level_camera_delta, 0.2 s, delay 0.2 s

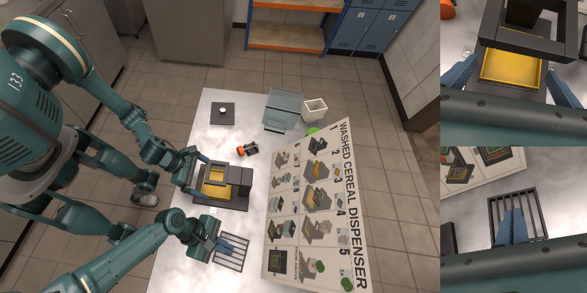R 24 671 52, 70 67 -24, -32 0 -95, 3. L -44 658 262, 70 71 -12, -16 -1 -99, 110. Base. Camera 708, 0 86 51, 100 0 0

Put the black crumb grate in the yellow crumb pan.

R483470527500497500498 L488434555501513502501 B500500500
